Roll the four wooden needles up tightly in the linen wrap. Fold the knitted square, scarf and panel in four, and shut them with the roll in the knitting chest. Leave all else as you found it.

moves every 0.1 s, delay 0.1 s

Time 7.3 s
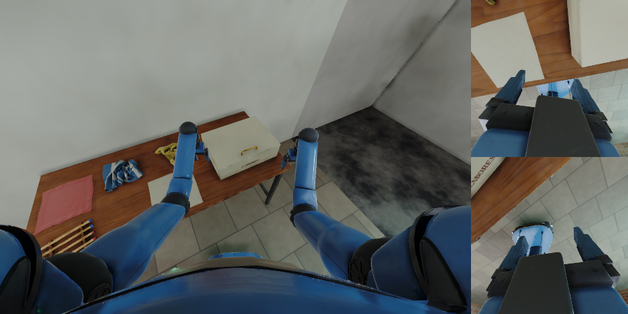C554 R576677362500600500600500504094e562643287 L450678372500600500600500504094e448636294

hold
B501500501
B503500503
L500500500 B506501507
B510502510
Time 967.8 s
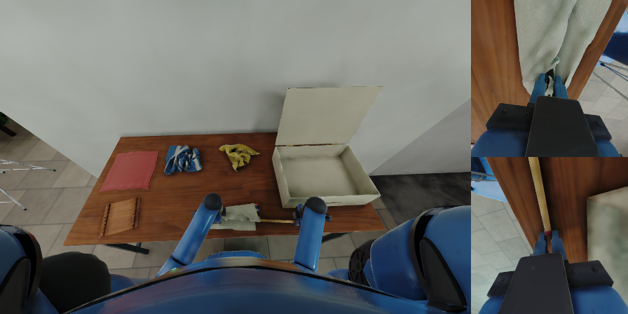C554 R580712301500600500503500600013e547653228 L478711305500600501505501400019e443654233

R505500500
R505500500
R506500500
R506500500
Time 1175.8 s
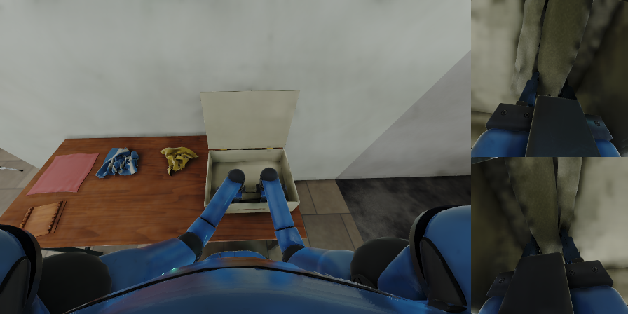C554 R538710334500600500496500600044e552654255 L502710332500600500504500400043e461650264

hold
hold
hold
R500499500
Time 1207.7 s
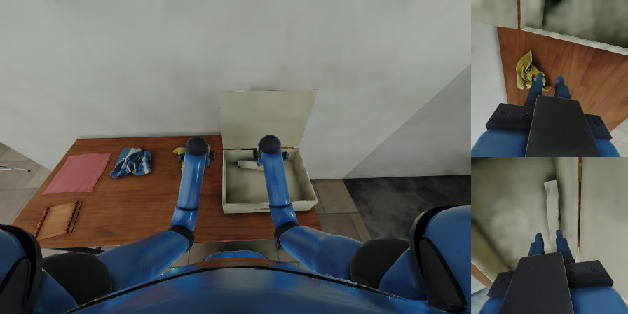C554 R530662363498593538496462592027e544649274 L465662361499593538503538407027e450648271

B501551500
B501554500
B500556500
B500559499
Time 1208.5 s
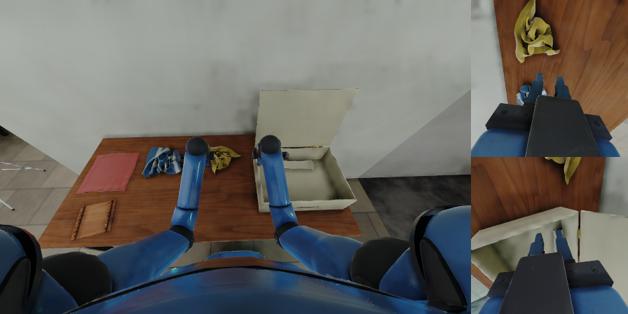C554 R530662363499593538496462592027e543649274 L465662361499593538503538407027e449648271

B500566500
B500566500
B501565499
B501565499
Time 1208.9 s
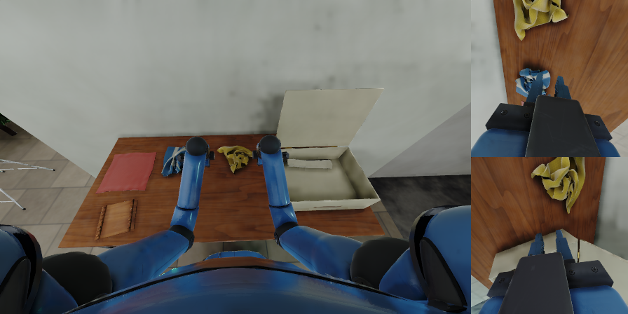C554 R531662363499593538496462592027e544649274 L465662361499593538503538407027e449648271

B500564500
B500563500
B501562500
B501560500
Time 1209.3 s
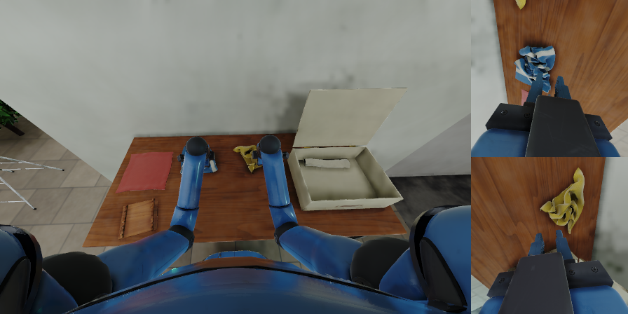C554 R530662363499593538496462592027e544649274 L465662361499593538503538407027e450648271

B501558500
B500556499
B500552499
B501549500
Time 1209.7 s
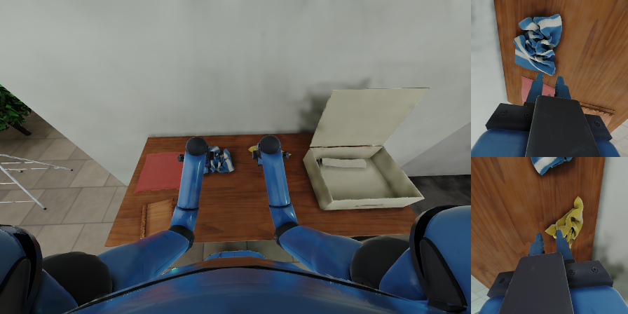C554 R531662363499593538496462593027e545649274 L466662361499593538503538407027e451648271

B501546500
B500543500
B500539500
B501535500
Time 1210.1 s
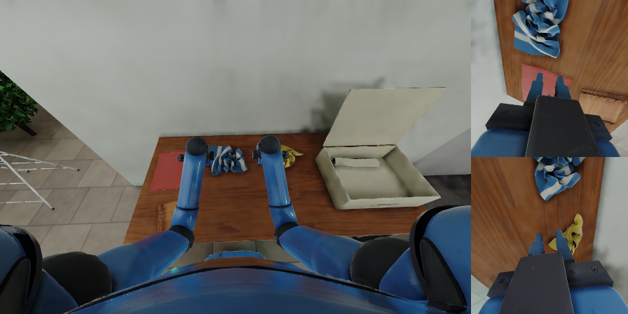C554 R531662363499593538496462593027e545649274 L466662361499593538503538407027e451648271

B500530500
B500526500
B500521500
B500517500
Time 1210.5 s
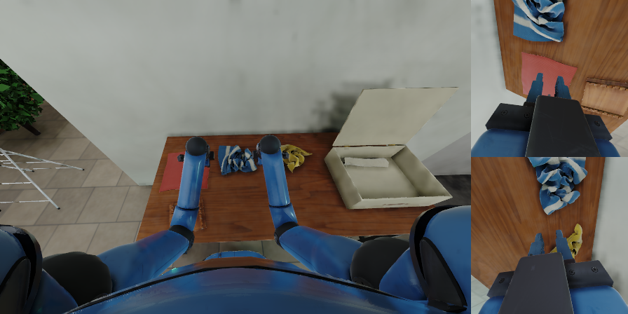C554 R531662363499593538496462592027e547649274 L466662361499593538503538407027e452648271

B500512500
B500507499
hold
hold
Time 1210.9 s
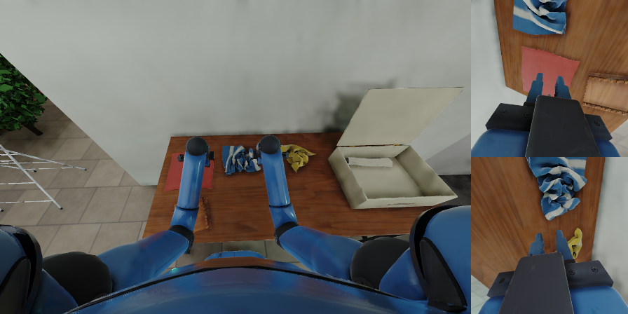C554 R531662363499593538496462592027e548649274 L466662361499593538503538407027e454648271

hold
hold
hold
hold
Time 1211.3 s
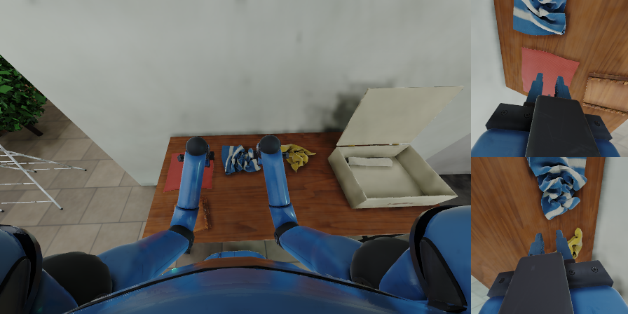C554 R530662363499593538496462592027e547649274 L465662361499593538503538407027e452648271

R499502500 L499503500
R500509500e500509500 L500509500e500509500
R501518499e500518500 L501517499e500518500
R501523500e500522499 L501523500e500522499
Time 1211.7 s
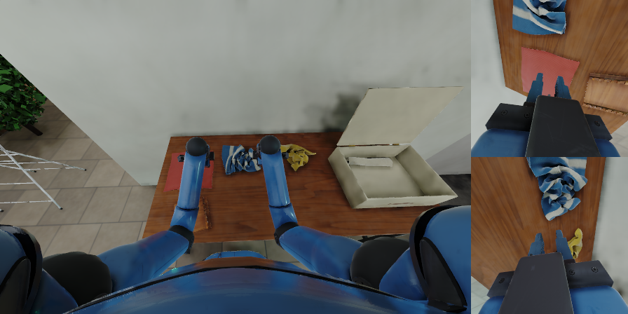C554 R530662363499593538496462592027e547650274 L465663361499593538503538407027e453650271

R500523501e500521499 L500524500e500521499
R500521500e500521499 L500521500e500521499
R500515499e499520502 L500515500e500520503
hold
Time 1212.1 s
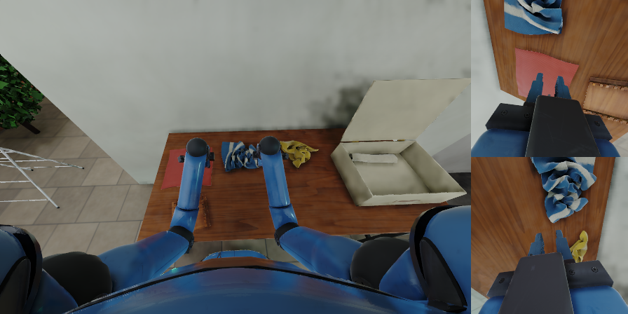C554 R531663363499593538496462593027e547650274 L466663361499593538503538407027e453650271

R500500500
hold
hold
hold
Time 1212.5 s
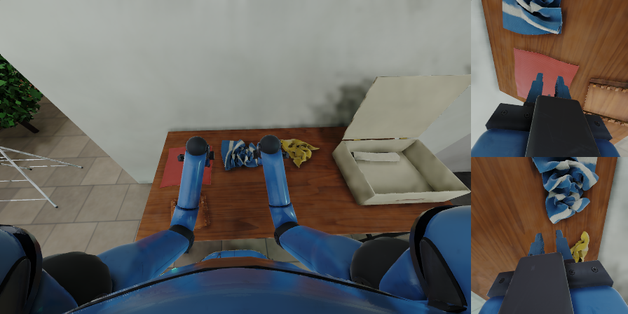C554 R530662363499593538496462592027e547649274 L465662361499593538503538407027e453648271

R492501499499500500500 L492501498499500500500
R483502497498500500500 L484502497498500500500
R474502496497500500500 L475503495497500500500
R465502495495500500500 L468504494496500500500
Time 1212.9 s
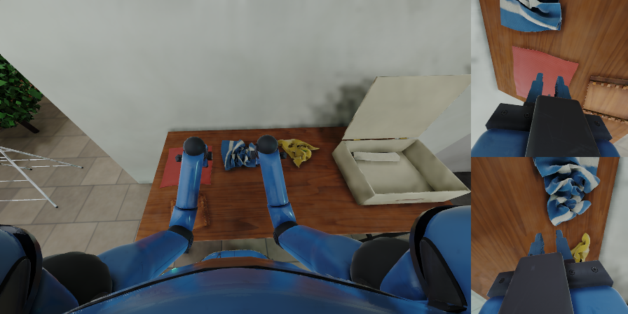C554 R525663362499593536496464593027e544648275 L461663360499593536503536407027e450649271

R459502494494500500500 L462505493495499500500
R456503493494500500500 L458505492494499500500
R455503493494500500500 L457505492494500500500
R455503494494499500500 L458505492495500500500
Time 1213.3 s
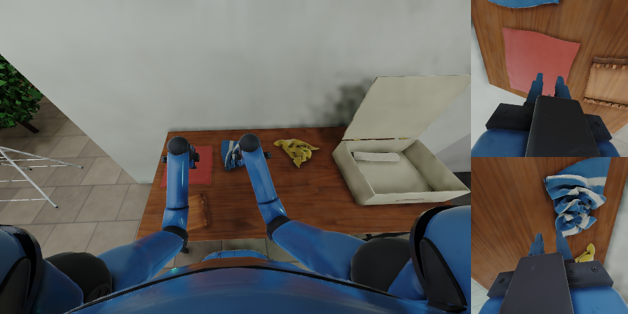C554 R510664360499596529496471596027e539646279 L446664357499596529504529404027e447649271

R454503493494499500500 L458505491494500500500
R454503493494500500500 L457504492494499500500
R455504493494500500500 L457504492494499500500
R456507494493500500500 L458506492494500500500
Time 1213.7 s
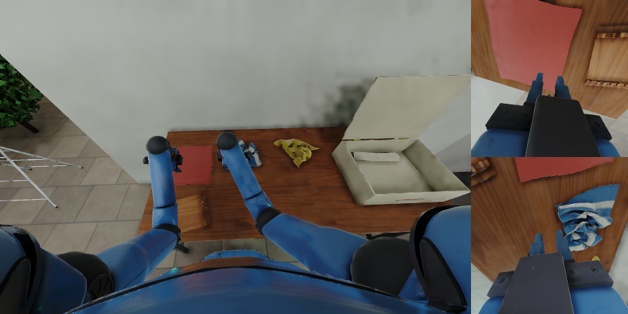C554 R487665356500598519496481598027e526640285 L425667353500598520505520402027e439647273

R459515494493500501500 L461513492493500500500
R463524495493499501500 L464520493492500501500
R467531496493499500500 L470527493492500501500
R471533496493500500500 L475532494492500500500
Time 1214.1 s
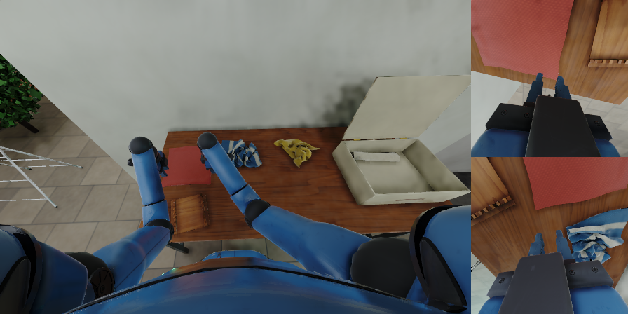C554 R470674354500600508495492600027e517633289 L408674350500600509504509400027e433646275

R478533497494500501500 L482534496493500500500
R486532498496500501500 L489532497496500500500
R493527499 L496526498
R499520499 L500518499500499501500
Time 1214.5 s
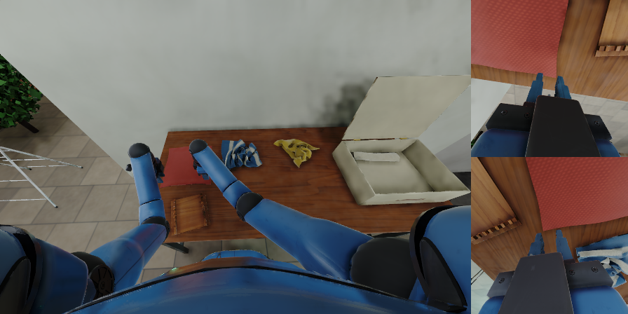C554 R461688352501600500495500600027e513628292 L401689348501600500504500400027e432645275

R501510500 L501509500
L501502500500500500500
hold
hold
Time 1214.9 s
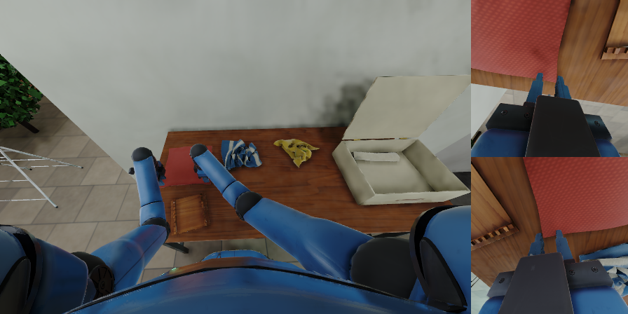C554 R461692353500600500495500600027e513629292 L401692348500600500505500400027e431646275

R500500500
hold
hold
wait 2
R500505500 L499505500
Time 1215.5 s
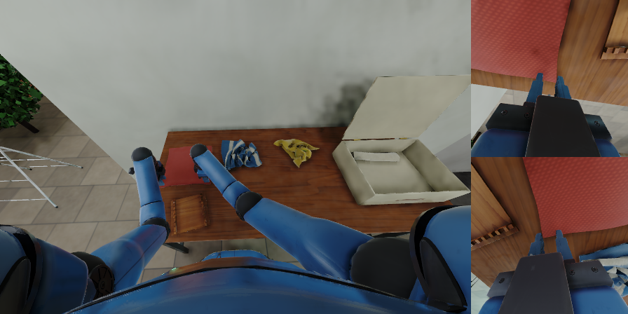C554 R461692353500600500495500600027e513629292 L401692348500600500505500400027e432646275

R500510500 L499510500
R500512501 L499512500
R500511501 L499511500
R500509500 L499509499
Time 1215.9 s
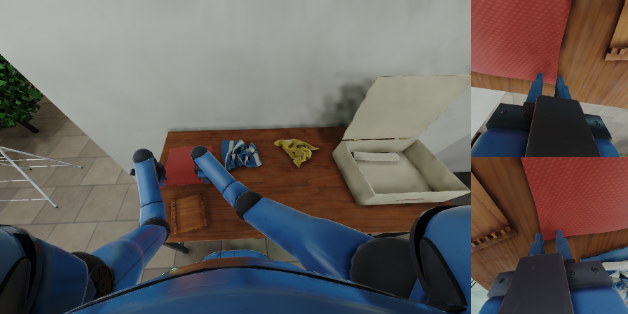C554 R461696353500600500495500600027e513628292 L401696348500600500505500400027e432646275

R500507500 L500507500
R500505500 L500505500
R500503500 L500503500
R500502499 L500502500
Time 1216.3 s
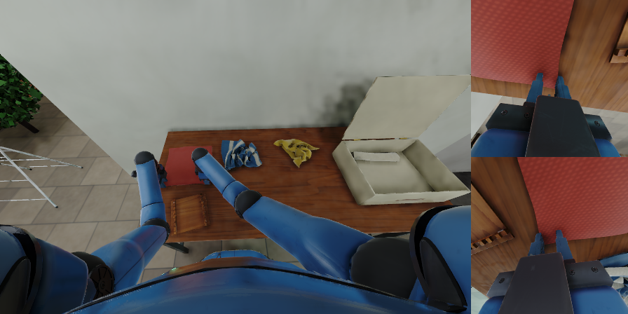C554 R461699353500600500495500600027e512627293 L401699348500600500505500400027e432646274

hold
R500501500
hold
hold
L500501500
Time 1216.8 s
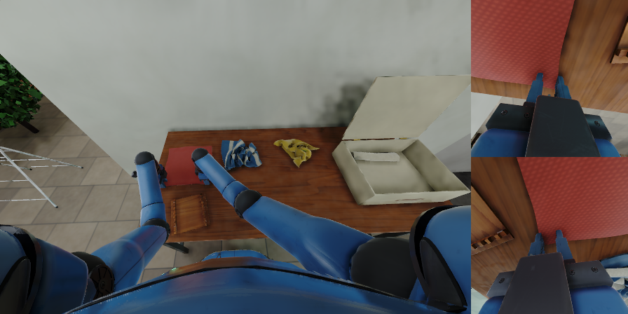C554 R461700353500600500495500600027e512627293 L401700348500600500505500400027e432646275

R500502500 L500502500
hold
L500503500
R500502500
R500503500
R500503500499500500497 L500503500500500500496
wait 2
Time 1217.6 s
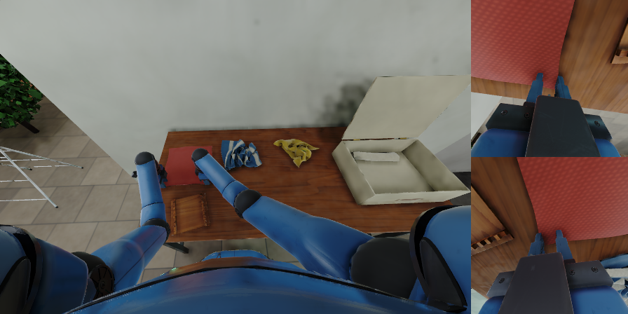C554 R461700353500600500495500600027e512627294 L401700348500600500505500400027e431646275

hold
hold
hold
R500502500500500500495 L500503500499500500496
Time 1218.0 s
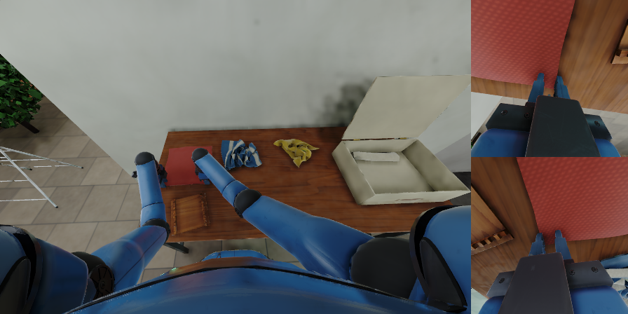C554 R461700353500600500495500600024e512627294 L401700348500600501505501400024e431646275

L500503501
R500503501500500499496 L500503501500500500495
R500503502 L500503502
R500502503500500500495 L500504502500500500496
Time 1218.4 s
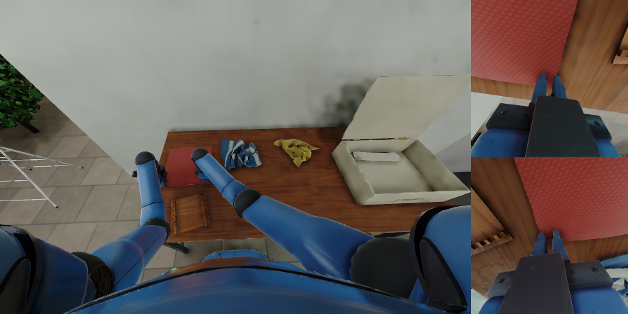C554 R461700354500600500495500600016e511626294 L400700349500600501505501400016e431646275

L500503503
R500503503499500500497 L500503503499500500496
R500503504 L500504503
R500503504500500500495 L500504503500500500495
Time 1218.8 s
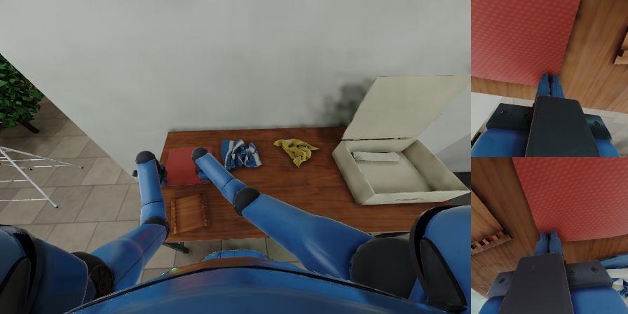C554 R460700355500600500495500600007e511625296 L400700350500600500505500400008e431645276

L500503503
R501503502 L500503503
R501503503 L500504503
R500503504 L500504503
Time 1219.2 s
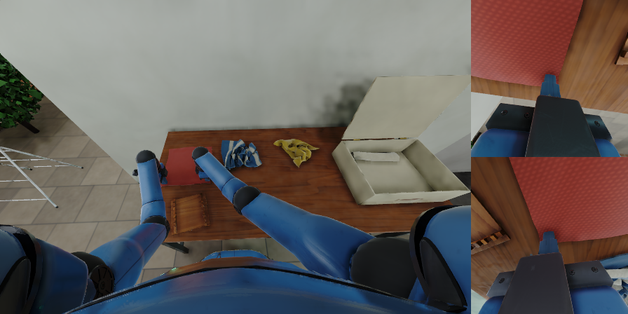C554 R461700356500600500495500600000e511625296 L401700351500600500505500400000e431645277

R500503504 L500504504
R500503504 L499504504
L499503503
hold
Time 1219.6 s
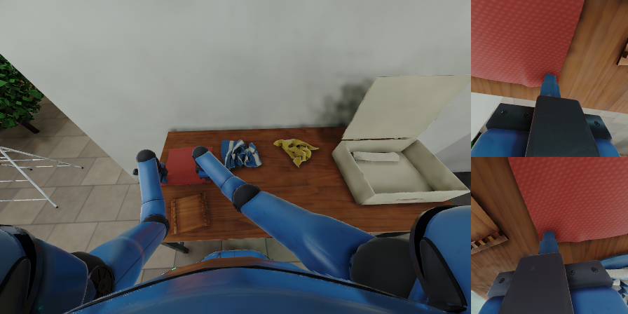C554 R460700357500600500495500600000e510623297 L400700352500600500505500400000e431644278

hold
L500504501
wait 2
R501500501 L499501501
R501496501500500499520 L499498501500500499520
R501495501 L500495501
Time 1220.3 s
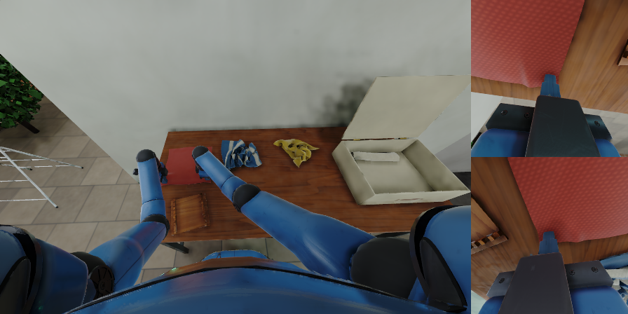C554 R460700357500600500495500600000e511624297 L401700352500600500505500400000e431644278

R500493501500500500540 L500493500500500500540
R500493500500500500540 L500494499500500500540
R500494500500500500536 L500495499500500500540
L500497500500500500537
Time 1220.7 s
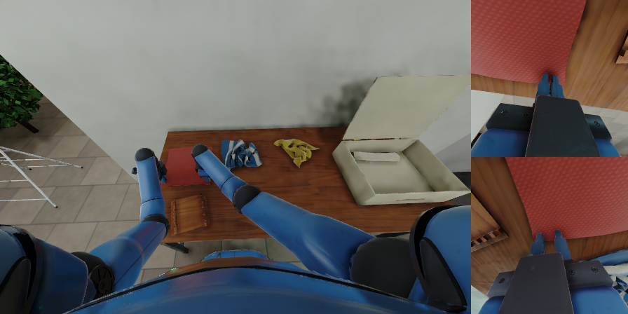C554 R461697357500600500495500600031e511624296 L401697351500600500505500400015e431644277

R500499500
hold
hold
hold
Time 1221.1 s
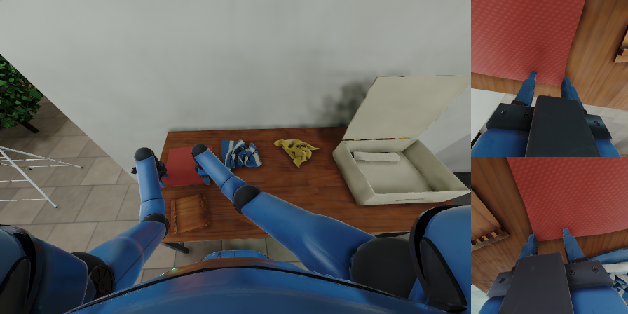C554 R461696357500600500495500600052e511624296 L401697351500600500505500400052e431644278

hold
hold
R500502499 L500501500
R499504498 L500504500
R499506498 L500506500
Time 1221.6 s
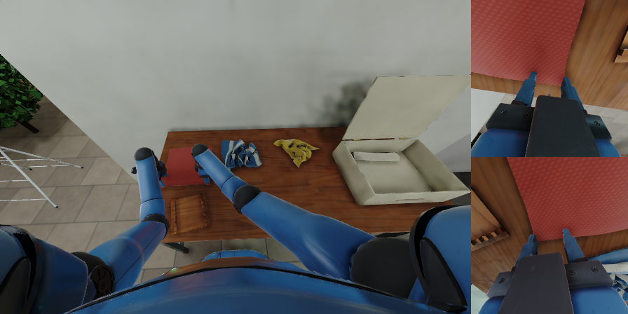C554 R461697356500600500495500600052e511624296 L401697351500600500505500400052e431644278

R500506499 L500506499
R500504500 L500505499
R500503500 L500503500
R500502500 L500502500
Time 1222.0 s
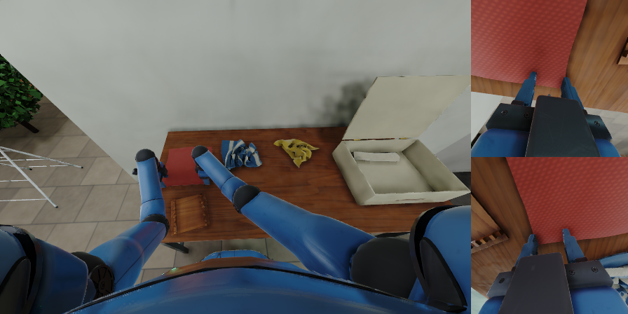C554 R461699356500600500495500600052e511624296 L400700351500600500505500400052e431644278

R500502500
L500502500
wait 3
R500502500 L500503500
R500503500
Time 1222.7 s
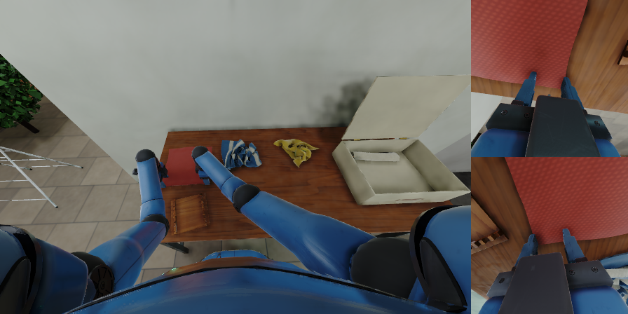C554 R460700356500600500495500600052e510624297 L400700352500600500505500400052e430644278

L500504500
R500503500
hold
R500503500500500500495 L500505500499500500495
R500504500
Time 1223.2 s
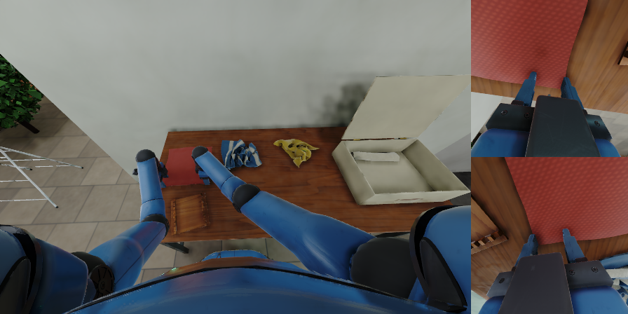C554 R460700357500600500495500600052e510624297 L400700352500600500505500400052e430644278

hold
hold
hold
hold
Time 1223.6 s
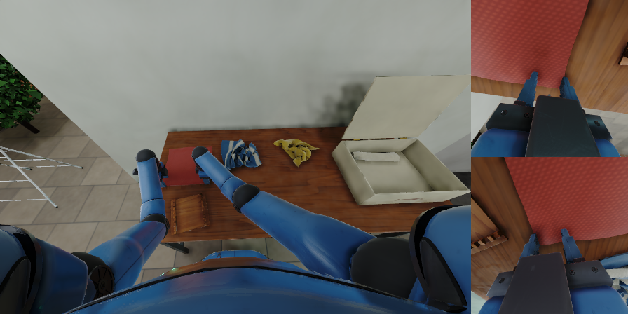C554 R460700357500600501495499600048e510624297 L400700352500600500505500400047e430644278

R500504500499500500496 L500505500500500500496
hold
R501504501499500500496 L500505501499500500496
R501504502 L500505502
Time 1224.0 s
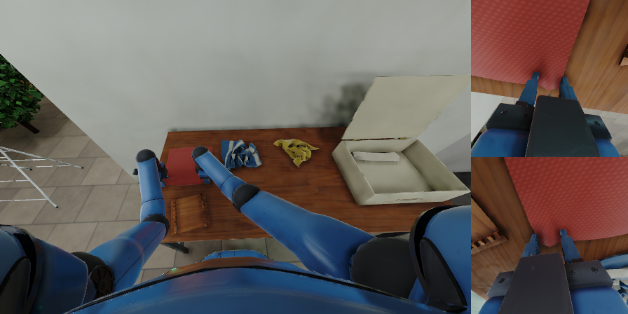C554 R460700357500600500495500600040e510623297 L400700352500600501505501400040e430644279

R500504503500500500495 L500505502499500500496
R500504504 L500505503
R501503503500500499497 L500505503500500499496
R501503503 L500505503
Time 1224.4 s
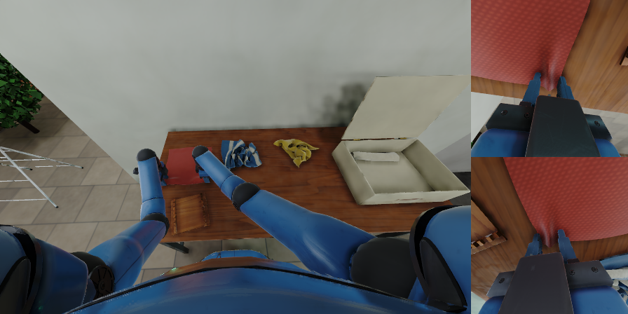C554 R460700358499600500495500600035e510622298 L400700353499600500505500400035e430644279

R500504503499500500495 L500505503499500500496
R500504504
R501504503500500500497 L500505503500500500496
R501504504 L500505503
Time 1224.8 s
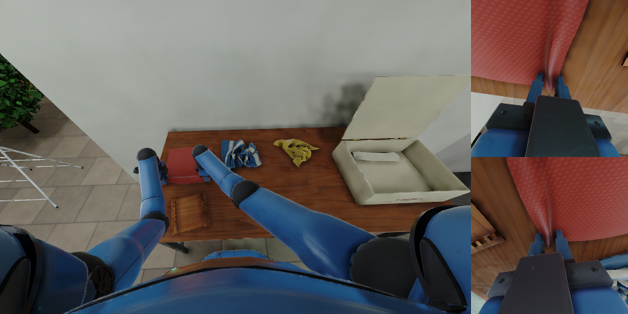C554 R460700359500600500495500600027e509620300 L400700354500600500505500400027e430643280

R501504503500500499496 L500504503499500500496
R501504504 L500505504
R501504503499500500495 L500505503500500499496
R501504503 L500504503
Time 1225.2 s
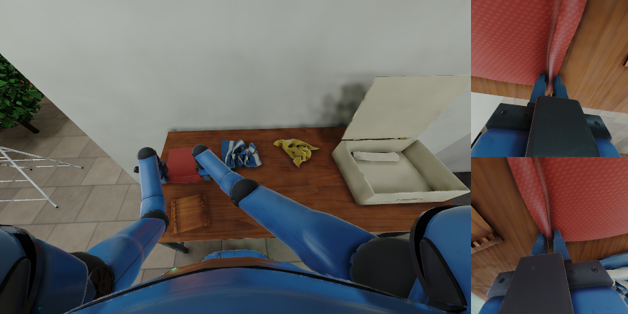C554 R460700360500600500495500600015e508619301 L400700355500600500505500400016e430643281

R501504503500500500496 L500505503500500500496
R501504504 L500505503
R501504503500500499497 L500505503499500500496
R500504504 L500505504
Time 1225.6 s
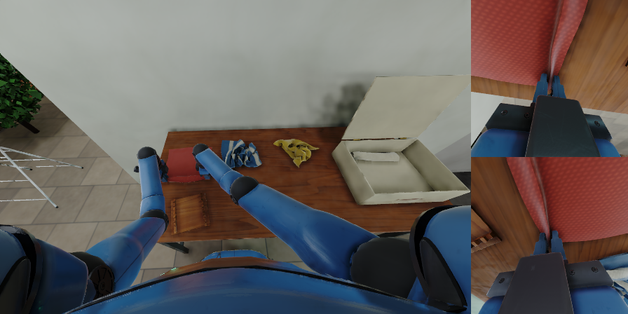C554 R460700361500600500495500600009e508617302 L400700356500600501505501400008e429642282

R500504504500500500495 L500504504
R501504503500500500495 L500505504
R501504503 L500505504
R501504504
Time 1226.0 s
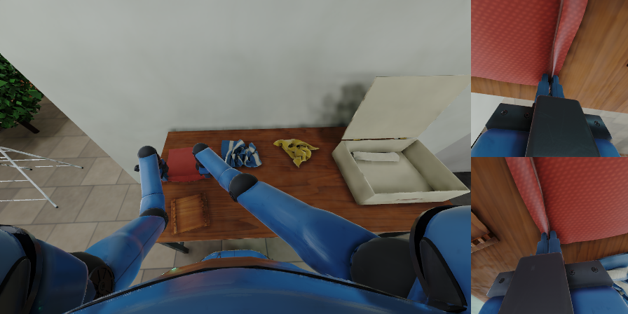C554 R460700362500600500495500600005e507616303 L400700357500600500505500400008e429642283

L500505503
R501505503 L500504504
R500505503 L500505504
hold
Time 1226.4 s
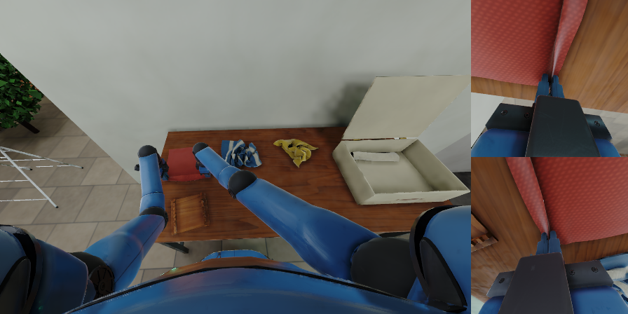C554 R460700363500600500495500600005e506611306 L400700358500600500505500400008e429641285

R501504501
hold
R501505501
hold
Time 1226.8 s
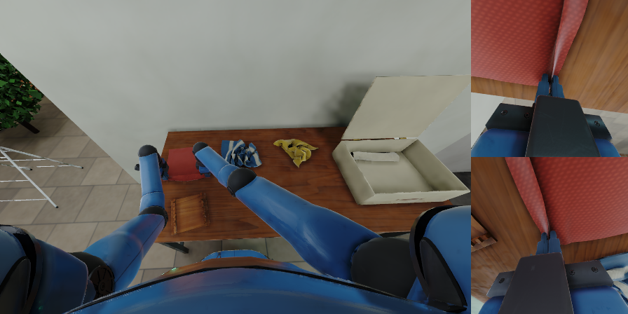C554 R460700363500600500495500600005e506611306 L400700358500600500505500400008e429641285

hold
L499501502
hold
L500503501500500500495
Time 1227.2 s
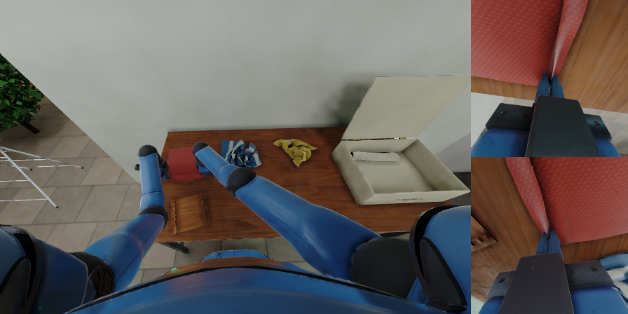C554 R460700363500600500495500600005e506611306 L400700358500600500505500400008e429641285

L500502501
hold
L500501501
hold
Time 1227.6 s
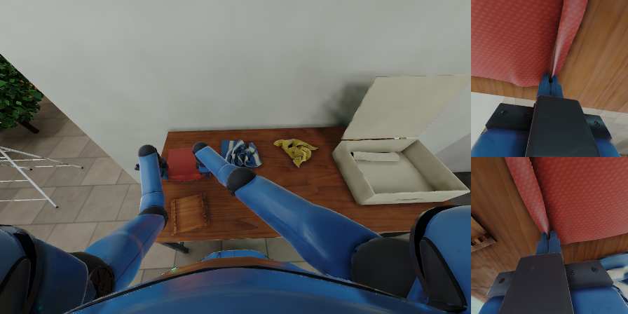C554 R460700363500600500495500600005e506611306 L400700358500600500505500400005e429641284

hold
hold
L500501501500500500510
L500501501500500500507
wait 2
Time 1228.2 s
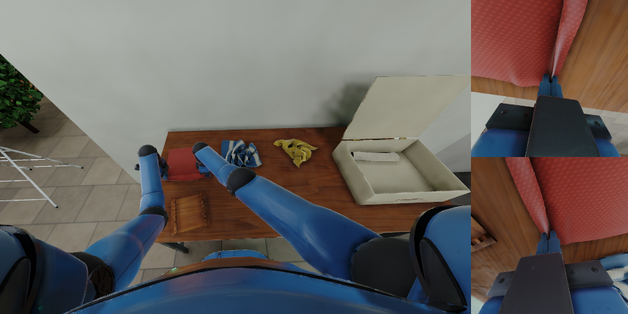C554 R460700363500600500495500600005e506611305 L400700358500600500505500400015e429641284

hold
hold
L499501501500500500494
L499501501500500500494
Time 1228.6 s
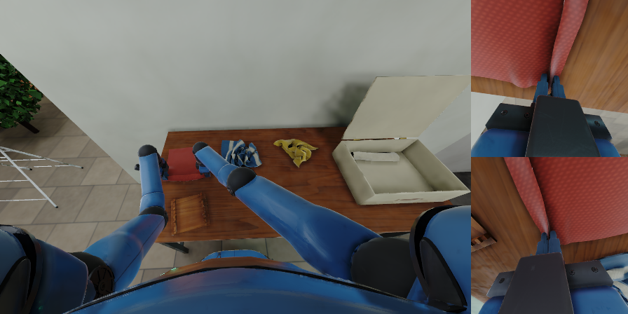C554 R460700363500600500495500600005e506611305 L400700358500600500505500400005e429641284

hold
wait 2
L500502501499500500490
hold
L500501501500500500500
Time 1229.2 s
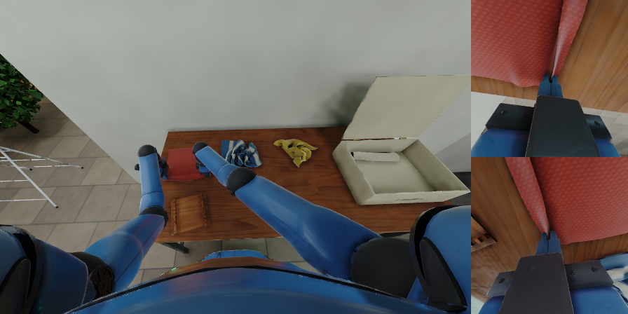C554 R460700363500600500495500600005e506611305 L400700358500600500505500400004e429641284

hold
hold
hold
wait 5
R501499501 L500498500
